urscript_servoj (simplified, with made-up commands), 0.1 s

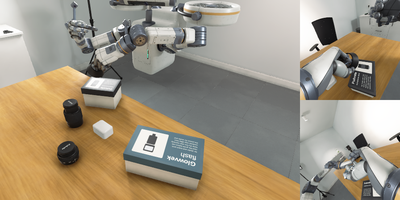R joints 64 40 -32 104 -71 41 -128, 445 0 335, -27 96 -5, 93 27 25, 47, tips 15 16 125, 24 78 125, 6 78 125, -10 40 66, -21 39 59. L joints -48 126 60 91 136 -46 4, 497 123 205, -6 -46 -89, -88 44 -16, 0, tips 15 -35 124, 23 -49 125, 5 -48 124, -10 -42 56, -22 -42 51. Torso joints 354. Camera 943 746 550, -64 -51 -57, -63 77 2
right: servoj([1.1097, 0.6907, -0.5621, 1.8165, -1.2318, 0.7093, -2.2369])
right: rq_move(131)
right: set_thumb([0.015, 0.016, 0.125])
right: set_index([0.024, 0.078, 0.125])
right: set_middle([0.006, 0.078, 0.125])
right: set_ring([-0.010, 0.040, 0.066])
right: set_little([-0.021, 0.039, 0.059])
left: servoj([-0.8324, 2.2055, 1.0404, 1.5953, 2.3784, -0.8091, 0.0784])
left: rq_move(255)
left: set_thumb([0.015, -0.035, 0.124])
left: set_index([0.023, -0.049, 0.125])
left: set_middle([0.005, -0.048, 0.124])
left: set_ring([-0.010, -0.042, 0.056])
left: set_little([-0.022, -0.042, 0.051])
set_torso([0.354])

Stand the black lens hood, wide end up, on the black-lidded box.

right: servoj([1.1196, 0.6791, -0.5812, 1.8222, -1.2565, 0.6925, -2.2150])
right: rq_move(130)
right: set_thumb([0.015, 0.016, 0.124])
right: set_middle([0.006, 0.077, 0.125])
right: set_ring([-0.010, 0.040, 0.065])
left: servoj([-0.8078, 2.1098, 1.0567, 1.6785, 2.4438, -0.7795, 0.1512])
left: set_thumb([0.015, -0.047, 0.120])
left: set_index([0.022, -0.044, 0.123])
left: set_middle([0.005, -0.044, 0.122])
left: set_ring([-0.011, -0.043, 0.056])
left: set_little([-0.021, -0.041, 0.052])
